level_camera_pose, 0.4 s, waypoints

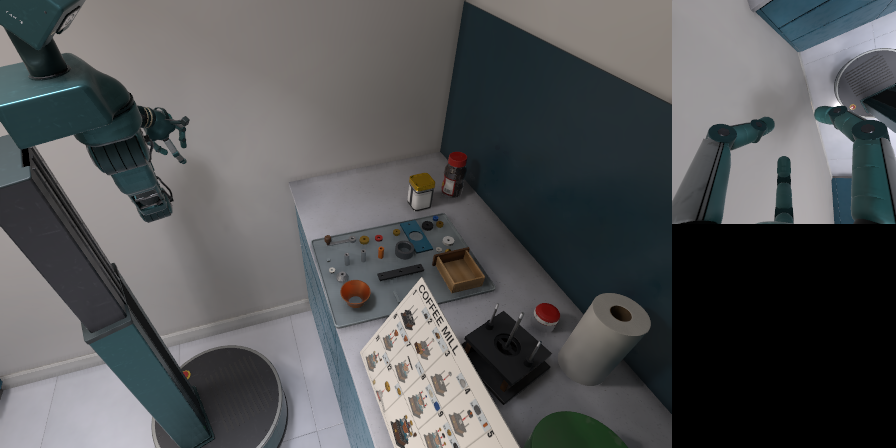R -538 684 1106, 14 94 32, -53 34 -78, 63, tips 0 -22 153, 42 24 153, -42 24 153. Base. Camera 991, -3 68 73, 100 4 0
R366671526514594532447534422063t500500500i500500500m500500500 B500500500

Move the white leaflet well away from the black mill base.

R366671527514594532447534422063 B500500448
